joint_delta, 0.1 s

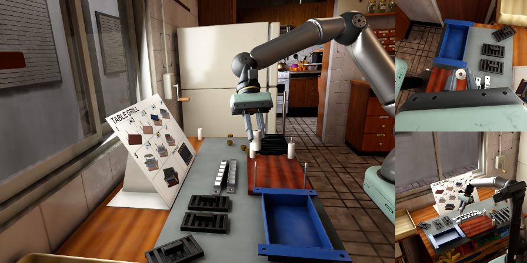R joints 29 30 48 91 14 69 -95, 532 170 188, -15 55 -82, 97 26 0, 21. Torso joints 480. Base. Camera 568 865 410, 17 -94 -29, -98 -17 -5

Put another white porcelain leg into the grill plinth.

R500504500506500491495492 B500500500
